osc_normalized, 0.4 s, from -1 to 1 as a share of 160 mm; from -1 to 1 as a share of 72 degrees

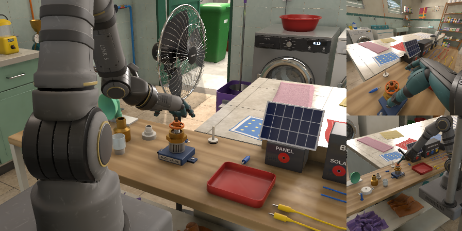R 482 82 149, 62 25 -74, 37 -93 1, 60, tips 13 -10 103, 13 89 104, 5 37 66. Base. Camera -226 -348 494, 79 48 -39, 51 -86 -2

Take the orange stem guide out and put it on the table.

[0.017, 0.003, -0.020, 0.006, -0.003, 0.000, -0.11, -0.002, 0.059, 0.006, 0.003, -0.100, 0.002, 0.000, 0.000, 0.000, 0.000, 0.000, 0.000]
